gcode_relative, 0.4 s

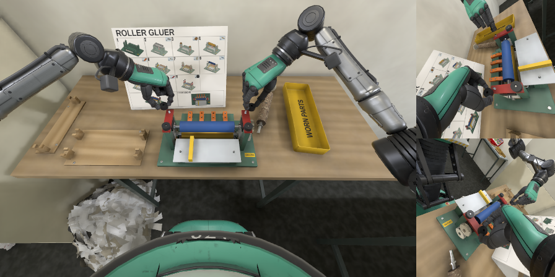R 476 -135 951, -1 4 -100, -41 91 4, 9, tips 15 30 124, 15 65 125, 6 44 63, -10 42 56, -22 41 51. L 487 143 942, 2 -2 -100, -43 90 -3, 10, tips 15 -29 124, 15 -63 125, 7 -45 63, -10 -42 56, -22 -41 51. Base. Head 0 50. Camera 122 0 1298, 55 0 -84, 0 -100 0

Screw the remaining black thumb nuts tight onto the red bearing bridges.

T1 G91 G1 X0.3 Y11.1 Z-3.1 A-0.3 B-0.1 C3.1 S0.0
T1 M100 (middle) 0.0 1.0 -0.9
T1 M100 (ring) 0.4 1.7 -0.7
T1 M100 (little) -0.4 1.0 0.2
T2 G91 G1 X-6.7 Y-11.4 Z4.7 A-0.2 B-0.3 C1.8 S0.0
